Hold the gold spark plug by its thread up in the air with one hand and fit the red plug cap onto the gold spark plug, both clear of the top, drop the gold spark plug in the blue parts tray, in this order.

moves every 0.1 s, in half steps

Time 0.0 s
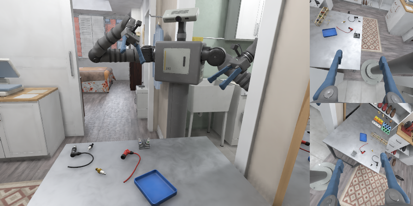C517 R471510480520571433434459437124e396510554 L573538458427568495490496599124e663558493

R500500500500500500460 L500500500500500500460
R497510489500500498460 L490506498506498501460
R492528473499502496460 L475512492514494502460
R488544458500502492460 L458522485524490504460
R488552451498502491460 L443528479530486505460
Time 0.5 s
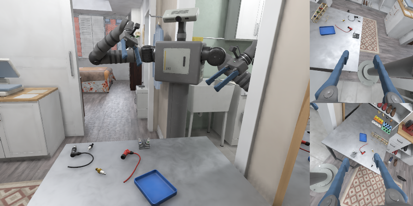C517 R470515475522571433432462438084e396514555 L568540456426567499486486598084e662558491

R485556447499504489460 L436534476535484507460
R484560442497504489460 L432536475538482505460
R483564438497504489460 L430536474540480506460e448532468
R483566436497504489500 L428536474540480506500e441538471
R483566436497504489500 L424538475538480504500e435540471
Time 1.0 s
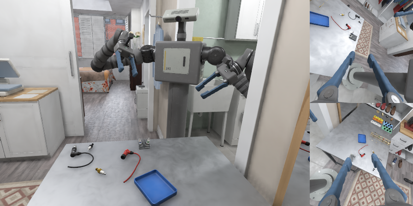C517 R466529461526568431427467440055e398526556 L553548450422562509475457587040e652564484

R483566436497504489472 L418542473539480502500
R483568438497504489500 L410546473536480497500
R483568436497504489500 L403552475535482490500
R483566436497504487500 L397556476533482484500
R481566435497504487500 L394558479533484477500e406508441
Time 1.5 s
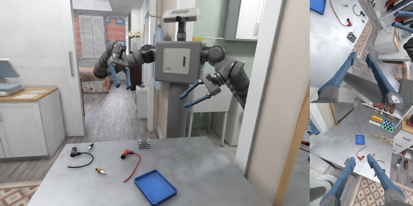C517 R462544447530564430423473442040e402538556 L532560444425564516461437567033e636570474

R481564435497504487500 L394560479527484474500
R481566435497506489500 L394562479523482473500
R483566436497506489500 L397564476514480470500
R483566436497506489500 L397566474503478470500e411482451
R483564436497504489500 L402566473494478467500e425462444
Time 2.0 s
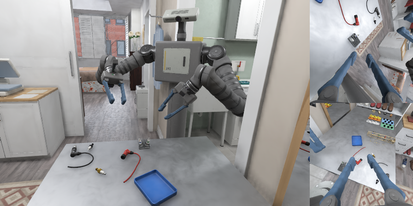C517 R458559433534560428419479445040e407549553 L508574440438577516439440551033e614568462

R483564436497504489500 L409566475488476466500e433446438
R483564436499504489500 L417564471482476466500e435438438
R481566435499504487500 L419560469477476469500e429438445
R481564435497504487500 L424556464471476474500e427442455
R481566435497504489500 L432550460468478480500e431446464
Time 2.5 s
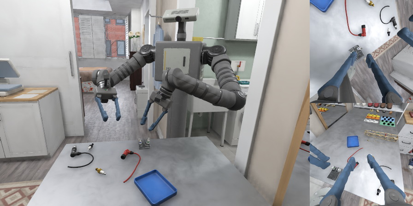C517 R454573418538556426416487447040e415557547 L489588433458591494418465545033e597556449

R483564436497506489500 L440542458465480485500e437450472
R484564434497506489500 L447536458462480488500e441446473
R484562434497506489500 L451532457459482492500e442424469
R483562436497504489500 L454530455458482494500e435400463
R483558438499504489500 L456528456460484494500e423386468
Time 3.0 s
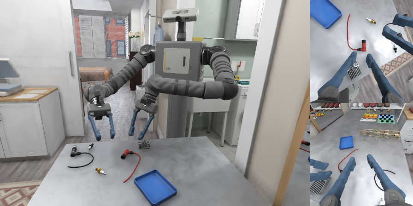C517 R451588404540552424414493450040e424562538 L477596424469587462410485540033e583540442

R484556442499504489500 L459528457462484495500e410386481
R486548449498504491500 L465524460464486495500e404402496
R489544456498504491500 L472520464468488496500e409424510
R488536460498504493500 L476516471474490496500e419446517
R489534460498504493500 L481512477480492497500e433464520
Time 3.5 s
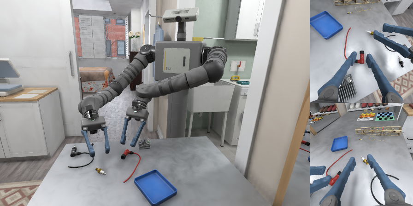C517 R448599394542548423413499451040e433563527 L470601416477576439406498533033e563520441

R493528471 L485508486486494497500e452478517
R496516483 Le475490510
R498504493500502500500
hold
R500500500
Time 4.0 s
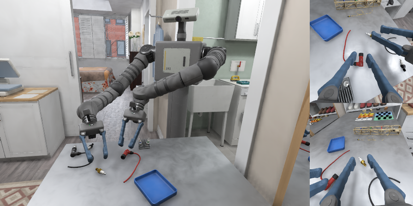C517 R447601391542547422412500453040e437562523 L469602415479573435405500531033e557518443

L500500500
R502510499 L499510498e496500501
R504524493 L497526495e488502505
R505536489 L494538492e481502510
R505542487 L492542492e476502513
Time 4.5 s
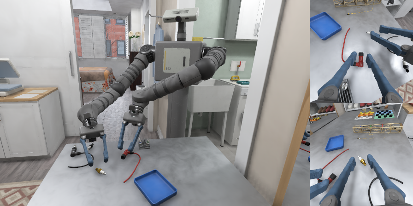C517 R447606389542547422412500452040e439562521 L468606414479573435405500531033e555518444

R505538489 L494538490e481504512
R504530491 L496530493e488508507
R501518494 L499520496
hold
hold
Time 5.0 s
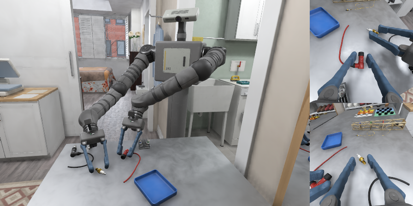C517 R448611388542547422412500453040e443562517 L467612412479573435405500531033e552520446

R500502500500500500460 L500500502500502502467
hold
L500500500500500500500
hold
hold
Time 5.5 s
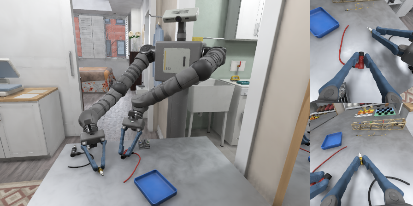C517 R448611388542547422412500453008e443562517 L467612412478573435405500532016e552520446

hold
hold
hold
R498486501 L501480504
R497472505 L502458507500502500500
R494454509 L503434505500510502500
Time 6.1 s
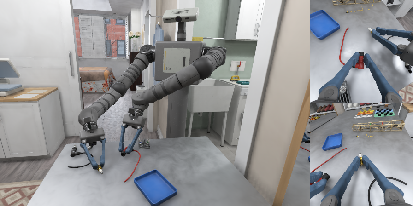C517 R448608388542547422412500453008e441562518 L467607413478573435405500533016e553517445

R495446513500498502500 L502428500500518502500
R496438516497490505500 L500436494499530504500
R498438518496482509500 L496450491497538505500
R500444516493478513500 L495464486496542507500
R500454516492476515500 L496472484496544507500e570486476
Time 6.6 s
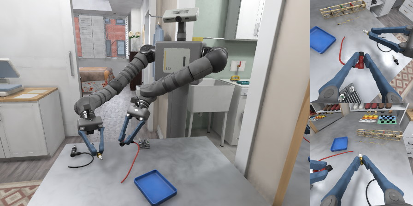C517 R447595392546547425417493445008e434559522 L467595412460571442417498555016e564509439

R502462515490474514500 L496478484498544508500
R500468515490474516500 L496480484498544508500
R503470513492474516500 L496480483496544507500
R503474513492474516500 L498482485496544507500
R503474513492474515500 L498484485496544507500
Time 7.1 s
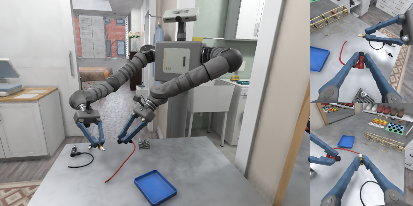C517 R447588395554549431431479431008e430554521 L466591408439567457440496580016e579508435

R501476511492474515500 L498484485498544508500
R501478511492474516500 L498484483498544508500
R503478511492474516500 L498484483498544508500
R503478513492476516500 L496484484496544507500
R503478513492474516500 L496484484496544507500
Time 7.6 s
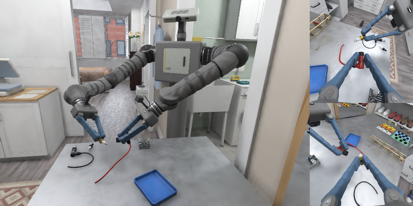C517 R448584398560552439449466421008e428548519 L465587404425562479470496595016e584503435

R503478513492474516500 L496482483496544507500
R501478511492474515500 L499480481496542507500
R501480511492476515500 L500480484497544505500e449478514
R501480511492476515500 L499482487497544505500e465510508
R503482511492478515500 L499486487497544505500e475534502
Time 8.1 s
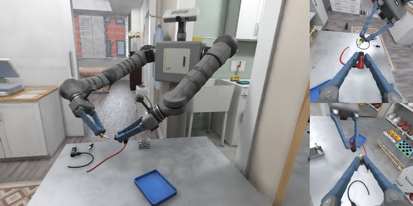C517 R448579400565555448470456415008e427542515 L465583400418558503503498600016e573494437

R502482509493480513500 L501488488497542505500e479552501
R502486509495482511500 L501490490497538505500e481558501
R500488506496484509500 L502492490497532503500e478558505
R500488506496488507500 L502494492497526503500
R500492506497490505500 L500494494499520504500
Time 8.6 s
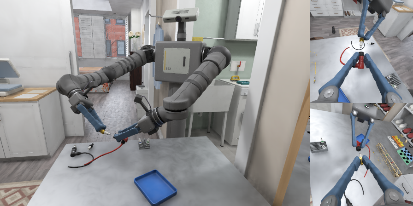C517 R449576402567558454484451415008e427537513 L465581398420555523529501596016e567506438

L501496496500512502500
R500498502500498502500 L500496498500506502500
R502498500
R500498500
hold
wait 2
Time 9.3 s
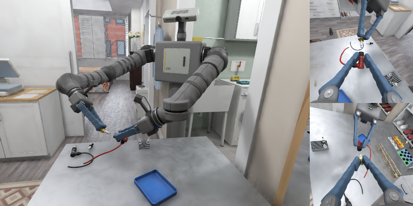C517 R449575402567559454486450415008e426536513 L465580398421555526533502594016e565510439

L494498500
L489498501
R500500500500498500500 L484496504
L484496504
L485494502
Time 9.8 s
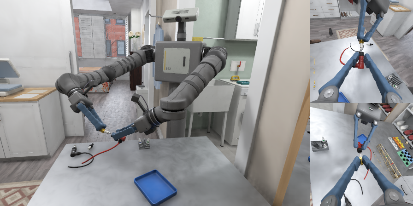C517 R449575402567559455487450415008e427536512 L462580398421555527533502594016e563510440

L487496503
L487496503
L487498503
L485496502
R502500499 L484496504
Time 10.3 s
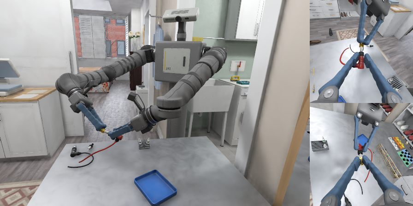C517 R449575402567559455487450414008e427536512 L459579399421555527533502594016e561510441

R506502500500500498500 L482494506500502502500
R511502499 L480494507
R517504498500498498500 L475492510501502502500
R524504496501496496500 L470490513
R524504496 L470490513501500504500
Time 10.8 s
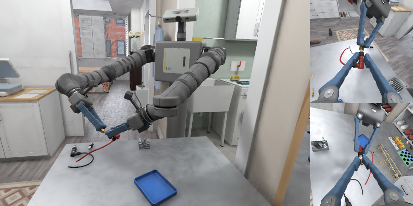C517 R449575402567559455486450414008e427536512 L457578400421555527533502594016e558512442

R530504495499496496500 L466488514
R534504496 L465488516
R538506495 L465488518502502507500
R534506494 L469490517
R537506493 L468488519
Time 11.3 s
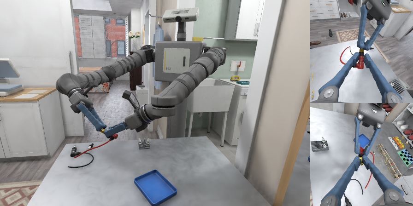C517 R449575402567559455486450414008e426536512 L455578400420554527533502594016e557513443

R539506493500494494500
R539506493 L468488519
hold
hold
R528504495500496498500 L478492513503502505500
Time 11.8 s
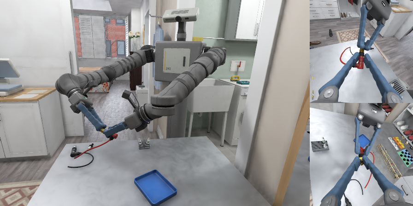C517 R449575402568558455486450414008e427536512 L455578400420554527533502594016e557512443

R519504497500498498500 L485494509501502502500
R509502498 L493498504500500500500
R502502500500500500500 L500500502
R496500499 L502502499
R494500500500502502500 L507502498500500500500
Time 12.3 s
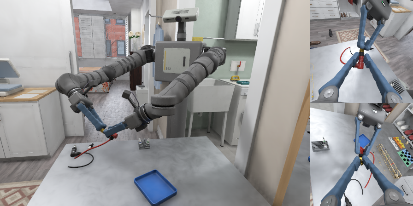C517 R449575402568559455486450414008e427536512 L455578400420554527533502594016e557512443

R492500500
L507502498
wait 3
R496500501 L502500499
R498500500500500500500 L500500500500500500522
R500500500
hold
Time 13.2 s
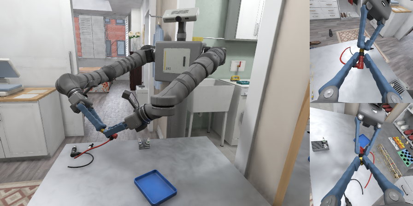C517 R449575402567559455486450414008e427536512 L455578400420554527533502594016e556513443

hold
hold
hold
L502496499
L512482495
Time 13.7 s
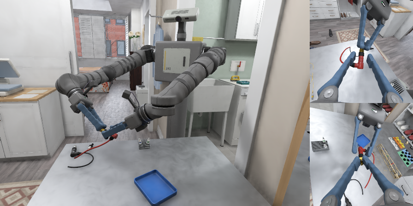C517 R449575402568559455486450414008e427536512 L455577400420554527533502594038e557512443

L524464487
L532444473502492500500
R502500499500502500500 L531434458504482501500
R519504488503508497500e507520504 L524436444506472501500
R539508477503516495500 L516442438508468502500
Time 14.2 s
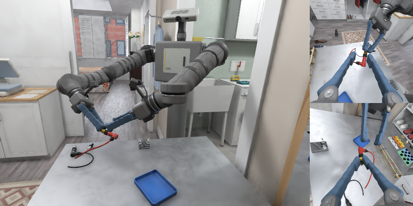C517 R451576401567558454483451414008e427537512 L461565392417553518522500598038e564501439

R563512464506526491500 L508450434508464502500
R577514456507532489500 L505454431508462502500e519474497
R588514452508536485500 L503454433508462502500e515476498
R591514449508538485500 L503456431508462502500e510476501
R591514449508540485500 L503454431508462502500
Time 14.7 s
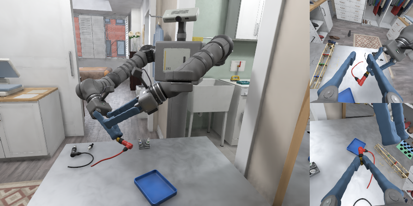C517 R468579391559556442458459419008e433546512 L462555376414552498493493600038e568494439

R591516449508540485500 L503454433508462502500
R591520449508538485500 L503456431508462502500
R591526451510538486500e568532478 L505454431508462502500
R586538454509536488500 L506458436508464502500
R579550458509534490500 L503460441506466501500
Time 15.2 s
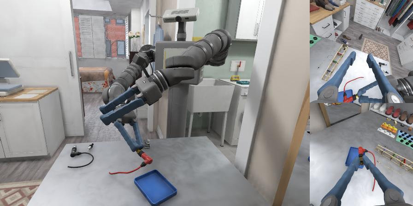C517 R488585380546556431433471432008e446554508 L463545362417551477466487593038e566489440

R563556464506528491500 L503466447506470501500
R551556472504522493500 L504472453504474501500
R536550478503518495500 L504476462504478501500
R527540484503512497500 L501480471502482500500
R515524491502508499500 L501486482502488500500
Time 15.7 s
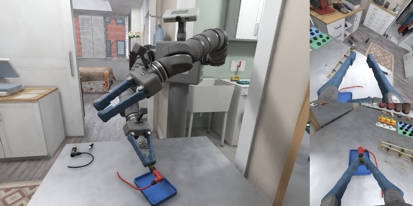C517 R498596374538556426422476442008e459558505 L463539353422552465451483585038e563488442

R507512498 L501494490
hold
hold
hold
R500514500
R498530500
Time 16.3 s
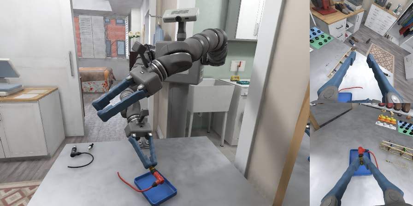C517 R499597374537556426422477442008e460558505 L463539352422552464449483585038e562488442

R500540500
R500540500
R500534500
R500528500
hold
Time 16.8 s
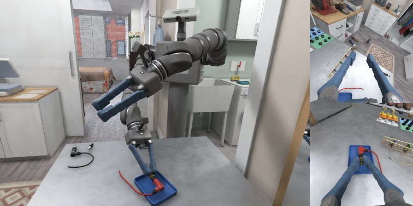C517 R498605374538556426422476443008e463559505 L463539352422552464449483584038e562488442

R500510500
hold
hold
L500500500
R500502500502500500518
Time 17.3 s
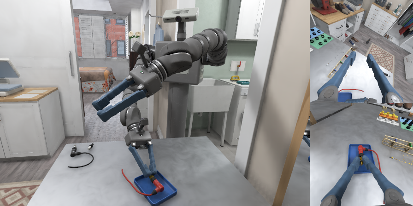C517 R498606374537556426422476443008e464559505 L463539352422552464449483585038e562488442

hold
hold
hold
hold
hold
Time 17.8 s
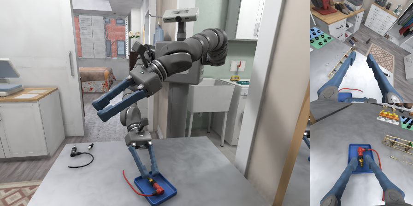C517 R498606374537556426422477443026e464559505 L463539352422552464449483585038e562488442

R500496502
R499482506
R495462511
R493438519
R491422529e450506525
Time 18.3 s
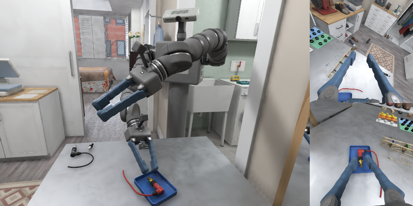C517 R498601376537556426421477443026e460560506 L463538352422552464449483585038e562488442

R490416547e442512535
R493420562
R492430570
R495442569
R497456559
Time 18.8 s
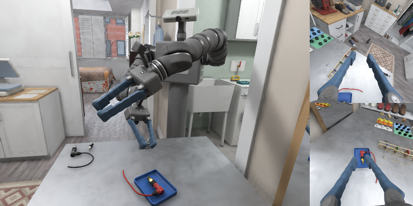C517 R496584389537556426421476443026e446562515 L463538352422552464449483585038e562488442

R500466548
R501478529
R498490514
hold
hold
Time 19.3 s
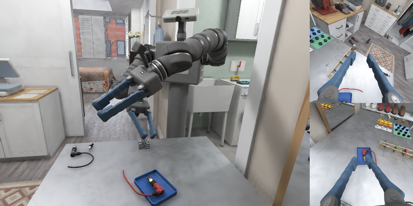C517 R496579395537556426422477443026e442563519 L463539352422552464449483585038e562488442

hold
hold
hold
hold
hold
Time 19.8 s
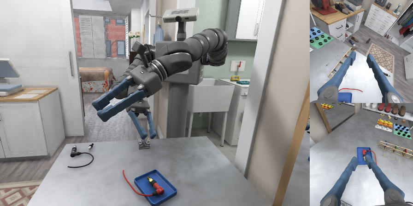C517 R496579395537556426422477442026e442563519 L463538352422552464449483585038e562488442

hold
hold
hold
hold
hold
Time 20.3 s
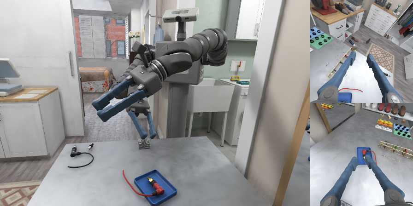C517 R496579395537556426422477442026e442563519 L463538352422552464449483585038e562488442

done
